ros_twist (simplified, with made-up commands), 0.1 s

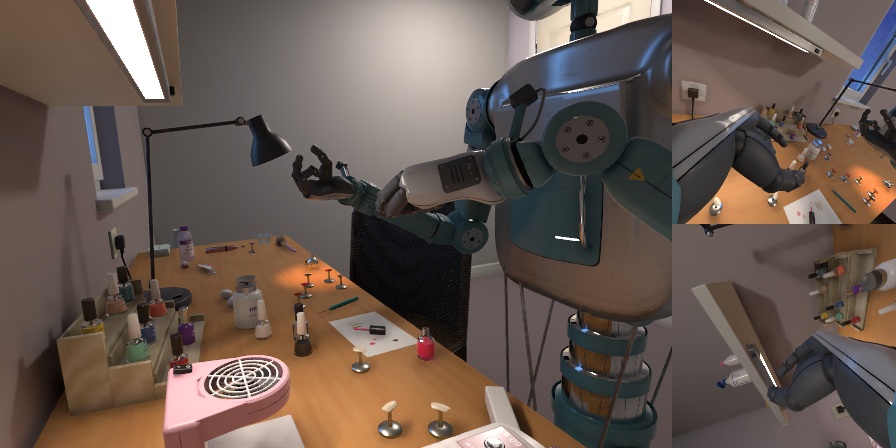R 513 -215 342, 31 58 75, 87 14 -47, 10, tips 16 29 124, 16 64 124, 6 44 73. L 441 72 265, 0 -88 -47, -100 0 0, 27, tips 15 -17 124, 15 -76 125, 6 -44 74. Camera 668 566 339, -25 -95 -17, -96 26 -5

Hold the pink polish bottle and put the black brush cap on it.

right_twist: {linear: {x: -0.012, y: -0.014, z: -0.036}, angular: {x: 1.14, y: 0.39, z: 0.17}}
right_gripper: {position: 0.018}
right_thumb: {thumb_x: 0.000, thumb_y: 0.000, thumb_z: 0.000}
right_index: {index_x: 0.000, index_y: 0.000, index_z: 0.000}
right_middle: {middle_x: 0.000, middle_y: 0.000, middle_z: 0.000}
left_twist: {linear: {x: -0.037, y: -0.010, z: -0.109}, angular: {x: 0.00, y: 0.00, z: 0.00}}
left_gripper: {position: 0.028}
left_thumb: {thumb_x: 0.000, thumb_y: 0.000, thumb_z: 0.000}
left_index: {index_x: 0.000, index_y: 0.000, index_z: 0.000}
left_middle: {middle_x: 0.000, middle_y: 0.000, middle_z: 0.000}
